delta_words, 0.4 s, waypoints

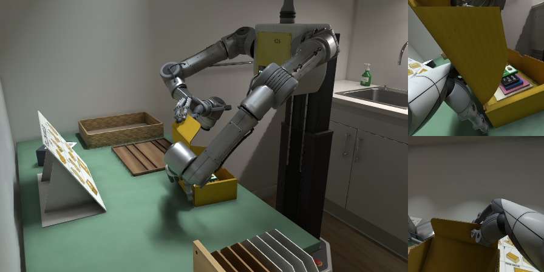R -72 335 1154, -34 43 -84, -55 -81 -19, 0, tips 18 44 133, 25 58 136, 3 55 135, -12 53 132. L -66 544 1042, 17 95 25, 41 16 -90, 104, tips 9 10 133, 24 -110 136, 7 -112 135, -12 -113 131. Base. Camera 1396, 0 33 95, 100 0 0

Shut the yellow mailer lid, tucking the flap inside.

R right 1 down 20 near 1 tipnear 5 tipleft 16t505536479i494473486m502488493r500493497 L left 1 tipaway 0t500500500i501494498m500500500r500500500 B500500500
